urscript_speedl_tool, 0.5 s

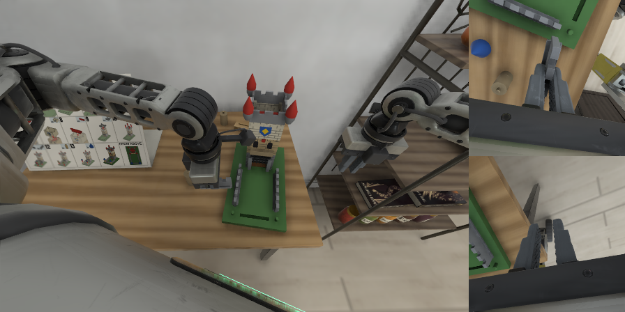R 304 392 261, 1 100 0, 99 -1 -15, 18. L -48 381 211, 7 100 0, 0 0 -100, 8. Base. Head 20 53. Camera 525, 0 79 61, 100 0 0

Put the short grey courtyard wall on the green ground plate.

speedl(in_tool([0.000, 0.000, 0.000, 0.00, 0.00, 0.00]), a=5) # right
rq_move(214) # right
speedl(in_tool([0.169, 0.074, 0.120, -0.01, 0.03, 0.26]), a=5) # left
rq_move(255) # left
set_base([0.000, 0.000, 0.000])
set_head([0.00, 0.00])
